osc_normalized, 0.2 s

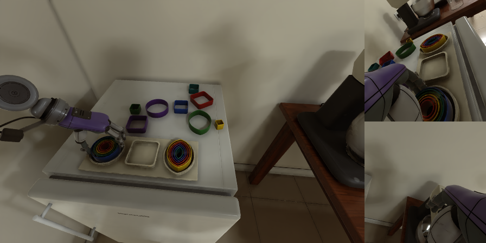R 468 -201 426, 0 0 -100, 100 0 0, 96, tips 15 -12 123, 21 106 124, 4 106 125, -13 107 122. L 319 358 34, -1 -1 -100, -70 71 0, 75, tips 16 -1 124, 23 -91 125, 6 -91 125, -11 -43 56. Base. Head 26 45. Camera 177 35 401, 64 31 -70, 44 -90 0

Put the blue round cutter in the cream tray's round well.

[0.000, 0.000, 0.000, 0.000, 0.000, 0.000, -1.00, 0.000, 0.000, 0.000, 0.000, 0.000, 0.000, 0.000, 0.000, 0.000, 0.000, 0.000, 0.000, -0.002, 0.001, 0.008, 0.000, 0.000, 0.000, -0.60, 0.000, 0.026, 0.000, 0.001, -0.014, 0.001, -0.001, -0.019, 0.002, 0.000, 0.000, 0.000, 0.000, 0.000, 0.000, 0.000, 0.000]
